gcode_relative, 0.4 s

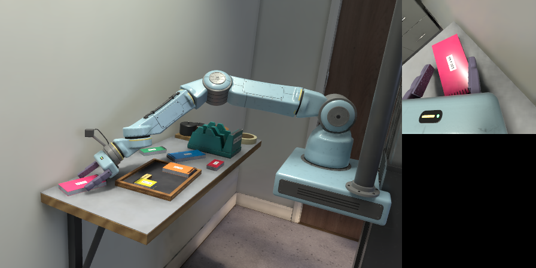R 668 519 821, 44 72 -53, 85 -52 0, 72. Camera 1 1165 1229, 41 -87 -28, -89 -45 9

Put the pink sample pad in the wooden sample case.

G91 G1 X0.0 Y0.0 Z-0.3 A0.0 B0.0 C0.0 S48.7
